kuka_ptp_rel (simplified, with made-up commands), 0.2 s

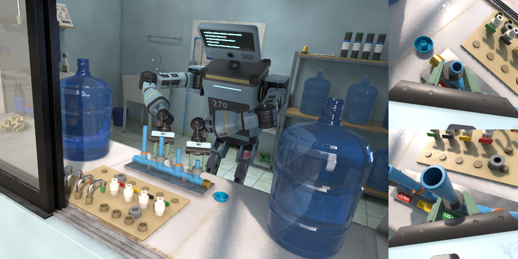R joints 114 34 -116 98 44 -35 64, 609 -105 92, 57 35 -74, 52 -86 0, 45. L joints 104 13 -103 85 42 -88 113, 609 96 91, 56 35 -75, 53 -85 0, 45. Torso joints 427. Base. Camera 1599 602 608, -84 -46 -29, -50 86 10

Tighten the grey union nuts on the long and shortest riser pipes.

R: PTP_REL {A1 -3.80, A2 -3.02, A3 4.93, A4 1.33, A5 -6.74, A6 -16.51, A7 17.08}
R: GRIP(34.5)
L: PTP_REL {A1 2.24, A2 6.18, A3 -3.22, A4 7.84, A5 -3.15, A6 11.08, A7 -9.56}
L: GRIP(34.5)
